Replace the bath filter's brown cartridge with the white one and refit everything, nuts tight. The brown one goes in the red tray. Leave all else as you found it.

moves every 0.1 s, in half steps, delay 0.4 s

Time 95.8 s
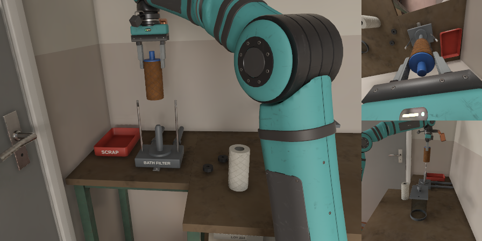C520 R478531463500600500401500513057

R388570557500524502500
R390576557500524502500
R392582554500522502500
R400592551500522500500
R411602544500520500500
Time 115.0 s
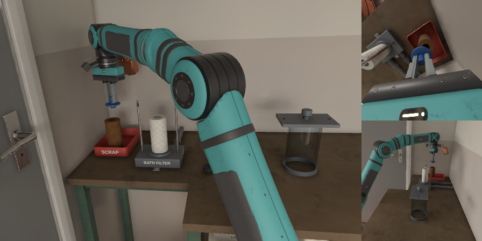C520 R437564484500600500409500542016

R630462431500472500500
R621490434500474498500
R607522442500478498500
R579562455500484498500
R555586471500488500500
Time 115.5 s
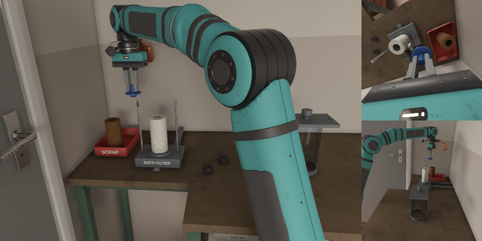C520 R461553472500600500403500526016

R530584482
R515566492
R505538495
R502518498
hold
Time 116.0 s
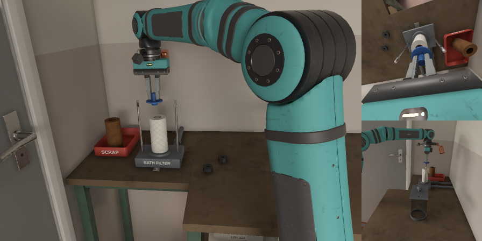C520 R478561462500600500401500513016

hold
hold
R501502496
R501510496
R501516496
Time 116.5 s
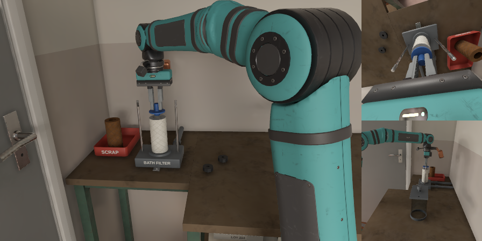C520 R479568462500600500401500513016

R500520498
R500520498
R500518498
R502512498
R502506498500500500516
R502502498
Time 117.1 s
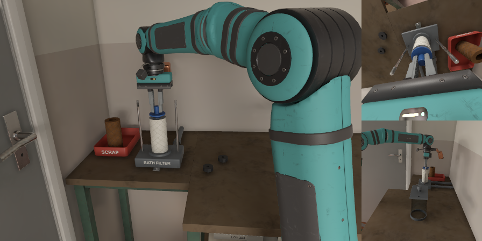C520 R479570462500600500401500513016

hold
hold
hold
hold
R500486498
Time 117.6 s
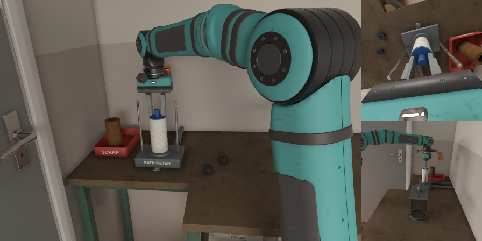C520 R479573462500600500401500513032

R500468498
R502436498
R508410497500500500514
R525398493
R549402490
R584428481
R614456475
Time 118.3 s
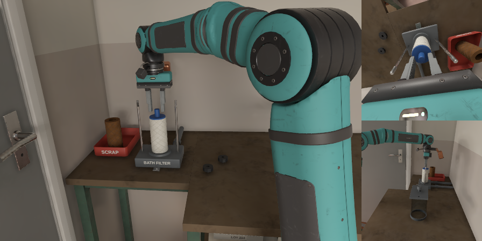C520 R479568462500600500401500513036

R635480470
R643492469
R647498469
R649500469
R649500469
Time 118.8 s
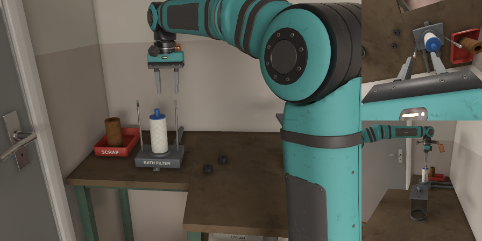C520 R492553459500600500401500513046

R649500469
R649500469
R649502469
R651500468
R651502468
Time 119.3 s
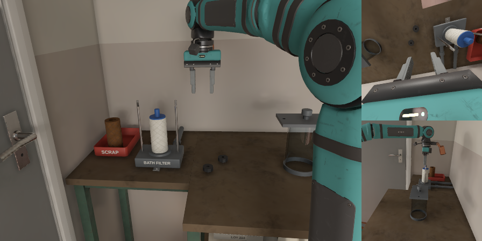C520 R518553454499600500401499513046

R651500468
R649500469
R649502469
R649500469
R649500469
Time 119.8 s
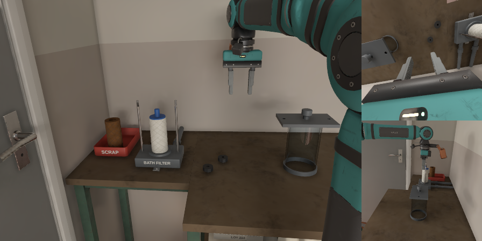C520 R550554448499600500401499513046

R647502469
R632508473
R610516476
R575524484
R543528490
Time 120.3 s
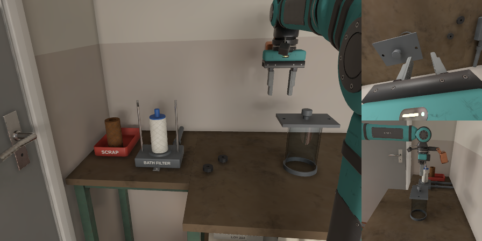C520 R579554443499600500401499513046

R519522493
R507514495
hold
hold
R500498498
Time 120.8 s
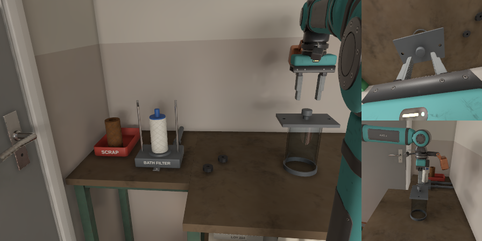C520 R596558439499600500401499513046

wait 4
R498496496
hold
hold
R498508498
R498522498
R498546498
R500562498
R500562498
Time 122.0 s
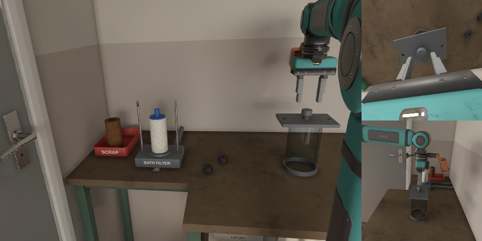C520 R597560439500600500401500513046

R500550498502500500500
R500530498
hold
hold
hold
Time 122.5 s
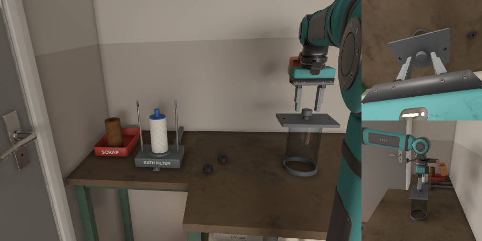C520 R596568439500600499401500513046

R500498498500500500460
R498498496500500500460
R498498496500500500460
hold
hold
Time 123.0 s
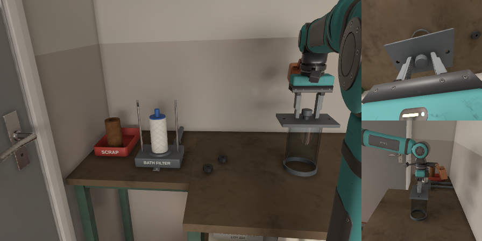C520 R596572439500600500401500513046

R500498498
hold
hold
hold
hold
R498486496
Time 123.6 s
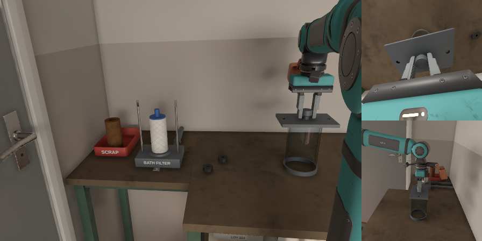C520 R596572439500600500401500513029

R496468497
R486436498
R471410498
R439398498
R407404498
R379418498
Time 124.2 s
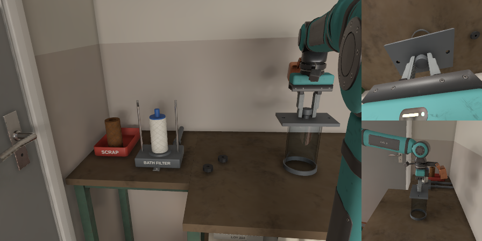C520 R596570439500600500401500513029

R363432498
R354440497
R352444497
R352444497
R352446497
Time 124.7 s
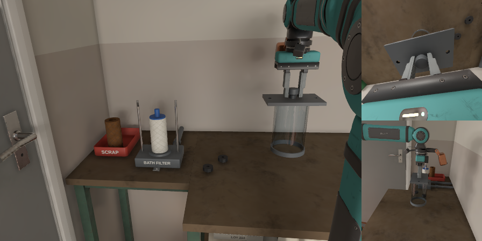C520 R582554439500600500401500513029

R352446497
R350446497
R350446497
R351444499
R352446497
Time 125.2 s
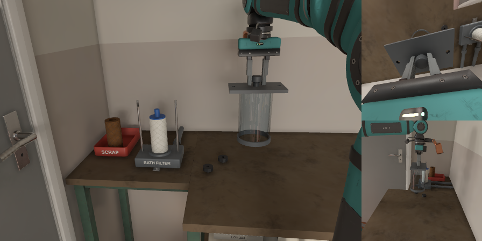C520 R554544439500600500401500513029

R353446499
R350446497
R350446497
R351446499
R353446499
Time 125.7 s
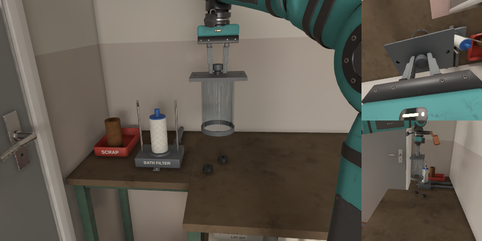C520 R525534439500600500401500513029

R355446505
R363448514
R386456541
R416468571
R454488599
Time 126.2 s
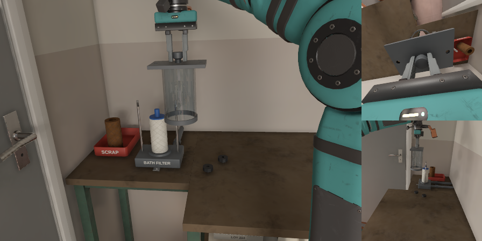C520 R497524439500600500401500513029

R484510611
R502546595
R509580567
R507612535
R504630514
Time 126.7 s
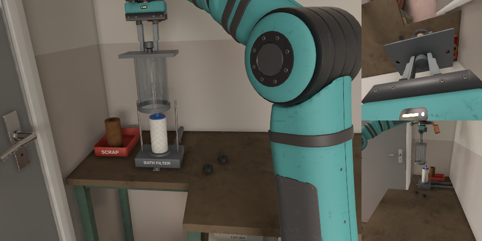C520 R478518450500600500401500513029

R502636502
R502630498
R503602496
R503572496
R502538498
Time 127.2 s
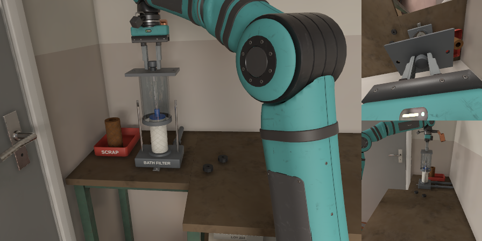C520 R478537462500600500401500513029

hold
hold
hold
hold
hold
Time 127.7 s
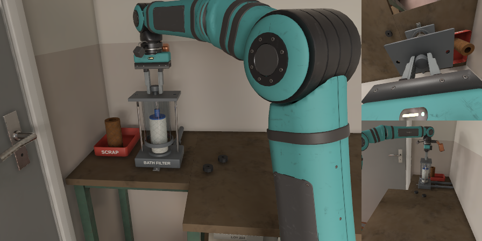C520 R479554462500600500401500513029

hold
R502494498
hold
R504494498
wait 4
R500498498
R500500498
R500504498
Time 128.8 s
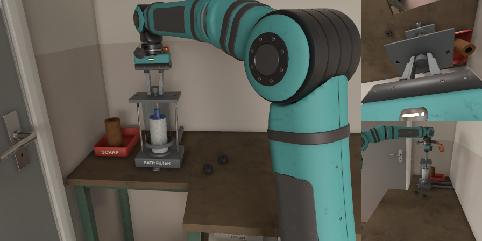C520 R479555462500600500401500513029

R502506498
R502508498
R502510498
R502510498
R502510498
R502508498
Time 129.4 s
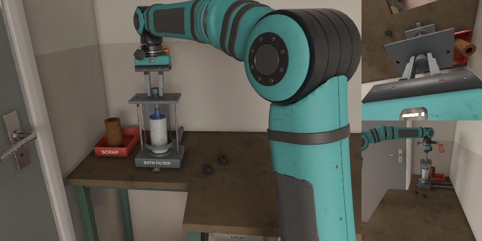C520 R479556462500600500401500513029

R500508498
R500508498
R500510498
R502510498
R502510498
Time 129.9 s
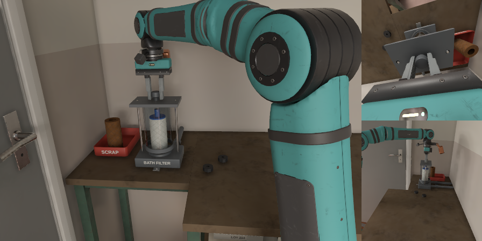C520 R479559462500600500401500513029

R502508498
R500506498
R500504498
R500502498
R502504498500500500515
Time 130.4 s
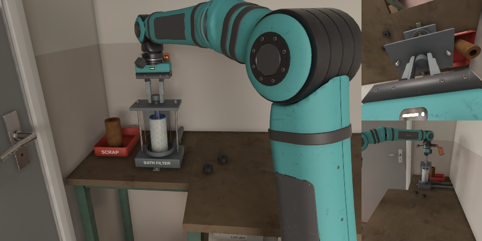C520 R479562462500600500401500513029

hold
hold
hold
hold
hold
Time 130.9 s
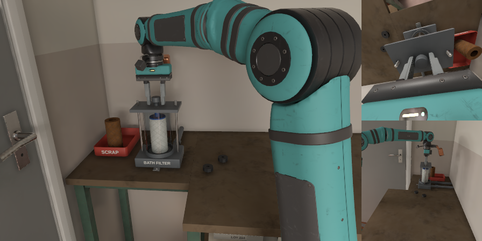C520 R479563462500600500401500513044

R500484498
R500466498
R502432498
R506406499500502500504
R522396497500504500500
R540406495500510500500
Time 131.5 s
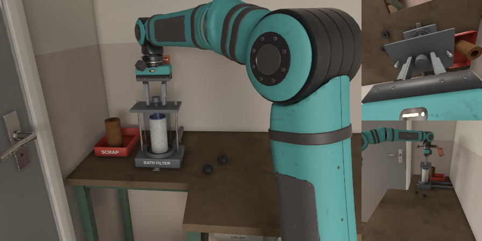C520 R479563462500600500401500513044

R567446489500518500500
R591490486500524500500
R609536484500528500500
R619568483500532500500
R621586482500532500500
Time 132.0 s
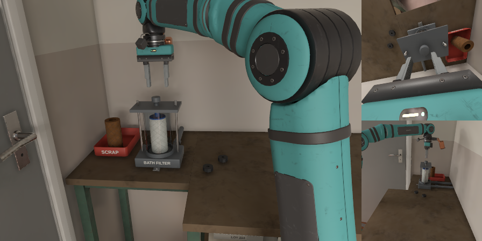C520 R482547462500600500401500516048

R621594482500534500500
R621596482500532498500
R621598482500532498500
R617602483500530498500
R609608484500530498500
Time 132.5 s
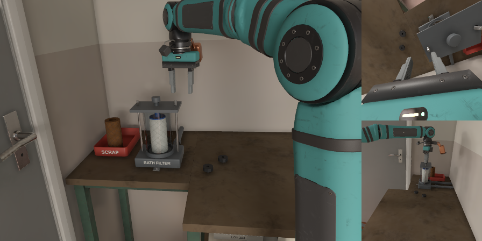C520 R503556459499600500406500535048

R593620486502526498500
R577628488502522498500
R555632491502514500500
R537628493500510500500
R520604495
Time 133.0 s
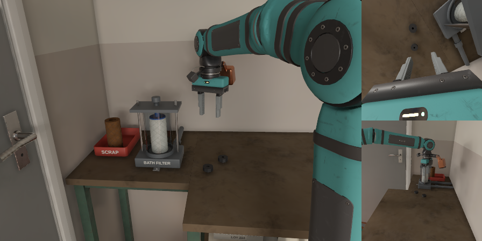C520 R526576456500600499416500554048

R510574497
R501540496
R499518496
hold
R500500498
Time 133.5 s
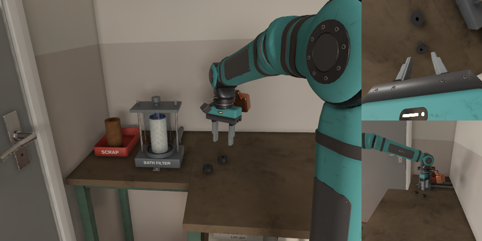C520 R535600456500600500421500561048

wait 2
R499508496
R499520496
R499542496
R498558496
R498558496
